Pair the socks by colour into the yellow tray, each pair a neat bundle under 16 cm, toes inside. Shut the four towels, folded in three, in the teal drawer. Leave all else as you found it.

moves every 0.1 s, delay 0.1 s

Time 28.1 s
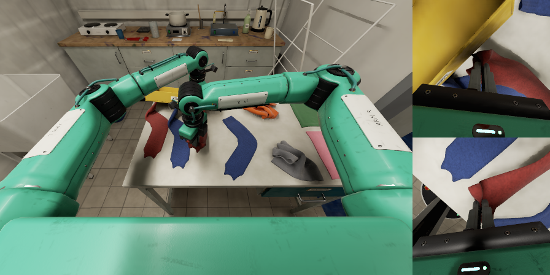C552 R489615329500600500547500588004e582553331 L489614395500600500544500410004e421567332 E500552

hold
hold
hold
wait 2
R503499499 L503499499
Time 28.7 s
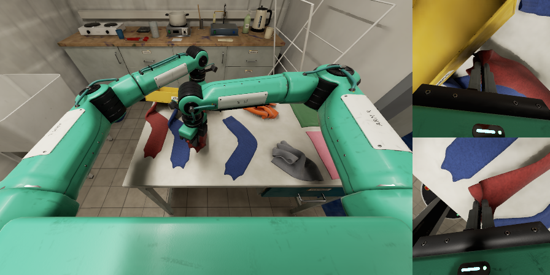C552 R489615329500600500547500588004e582553331 L489614395500600500544500410004e421567332 E500552

R507500500 L507499500
R511500501 L512500501
R514500502 L515500502
R516500502 L516500501
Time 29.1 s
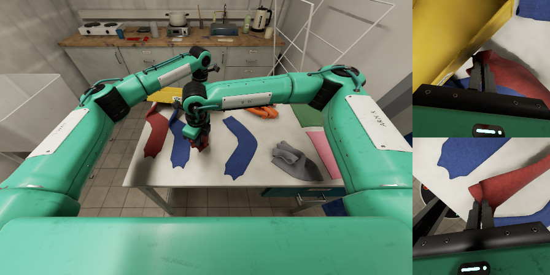C552 R494615330500600500547500588004e586553330 L493615396500600500544500410004e426567333 E500552

R515501502 L516499501
R515501502 L515499502
R514501502 L514500502
R513503502 L512502501
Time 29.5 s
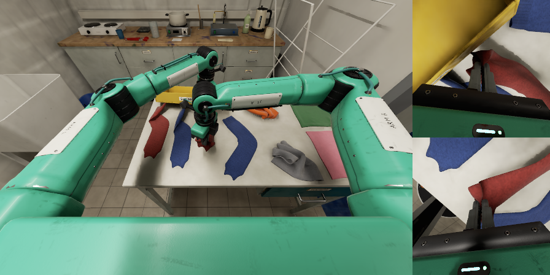C552 R500616332500600500547500588004e592554329 L500615397500600500544500410004e433567334 E500552

R510505501 L511505500
R507508500 L507508500
R504511500 L504511499
R502513500 L502513499
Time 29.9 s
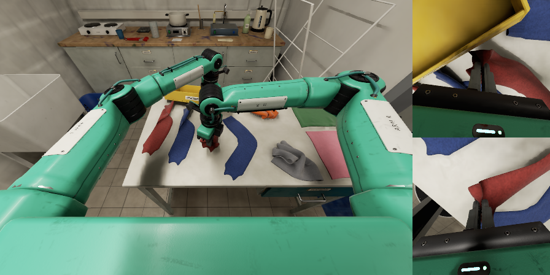C552 R504620332500600500547500588004e596556328 L504620398500600500544500410004e437569333 E500552

R501514499 L501513499
R501515499 L501513499
R502514499 L501514498
R502514499 L501514498
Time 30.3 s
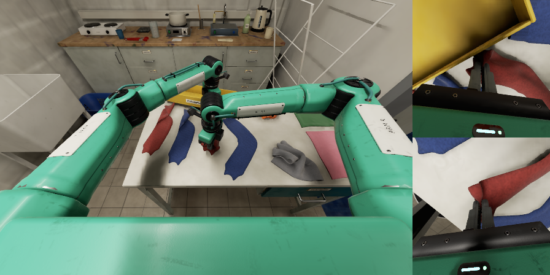C552 R505626332500600500547500588004e596560327 L504626398500600500544500410004e438572333 E500552

R501514499 L502513499e506504499
R500511499 L502511499
R500507499 L500507499
R500503498
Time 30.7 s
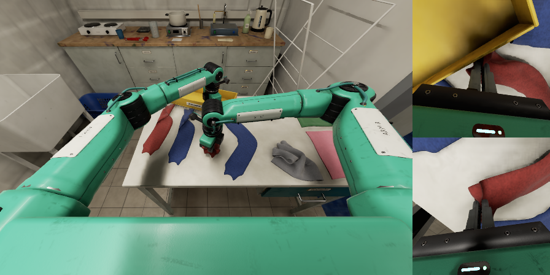C552 R505632332500600500547500588004e596563327 L505632398499600500544500410004e439574333 E500552

hold
R500499499
L500499498
R499500499 L500500498
R499503497 L499504497
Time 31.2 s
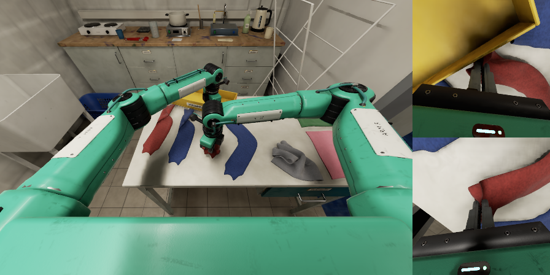C552 R505632332500600500547500588004e596563327 L505632398500600500544500410004e439574333 E500552

R499506495 L498509495
R499507494e498503500 L498511493
R498507494e497501501 L499510493
R499504496e497501501 L499506496
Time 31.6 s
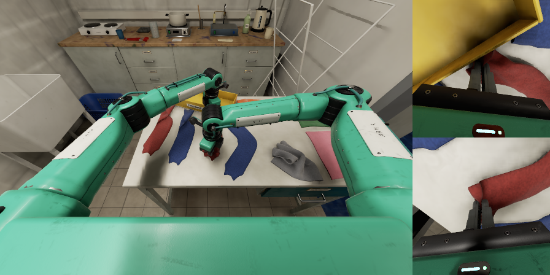C552 R505636330500600500547500588004e596564327 L505637396500600500544500410004e437577332 E500552

R500501498e500502500 L499502498
hold
hold
hold
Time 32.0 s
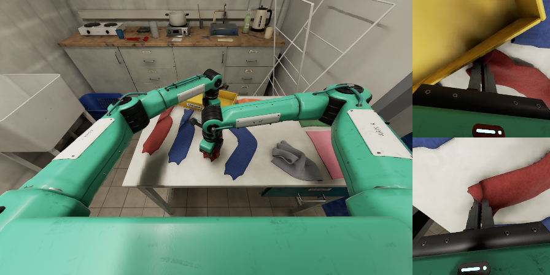C552 R505636330500600500547500588004e596564327 L505637395500600500544500410004e437577332 E500552

L499499499500500500526
L499499498
L499497498
L499492498
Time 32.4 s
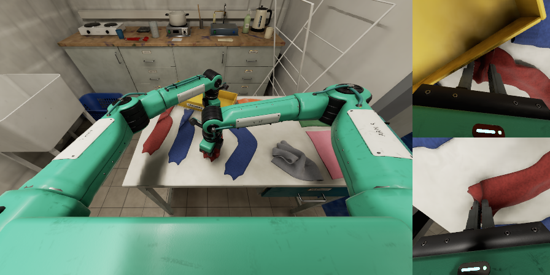C552 R505636330500600500547500588004e596564327 L504637395499600500544500410030e437577332 E500552

L499486498
L498480498
L498475499
L498474500
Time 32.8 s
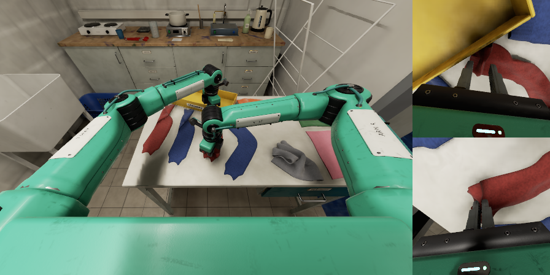C552 R505636330500600500547500588004e596564327 L504629395500600500544500410030e436574333 E500552

L498477501500501500500
L496484504500507500500
L495492506500513500500e506491502
L495497507500516500500
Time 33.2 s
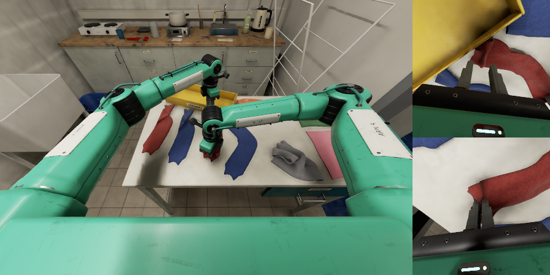C552 R505636330500600500547500588004e596564327 L503622397500600500534500406030e436570333 E500552

L494498508500516500500
L493498509500516500500
L493498509500516499500
L494499508501516499500
